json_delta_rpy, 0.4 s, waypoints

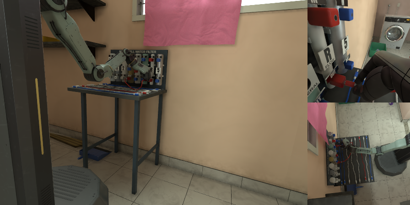R 748 -262 804, 53 -9 -84, -18 -98 0, 0, tips 19 46 148, 22 67 151, 8 52 85, -13 49 75. Base. Camera -564 -648 887, 95 23 -20, 24 -97 5

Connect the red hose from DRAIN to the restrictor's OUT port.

{"arm": {"position": {"x": 18.2, "y": 4.6, "z": -0.7}, "rotation": {"roll": -0.1, "pitch": -0.4, "yaw": 0.3}, "thumb": {"thumb_x": 5.3, "thumb_y": 31.6, "thumb_z": -14.4}, "index": {"index_x": 7.0, "index_y": -35.0, "index_z": -16.9}, "middle": {"middle_x": 0.0, "middle_y": 0.1, "middle_z": -6.8}, "ring": {"ring_x": 0.0, "ring_y": 1.0, "ring_z": -5.0}}}
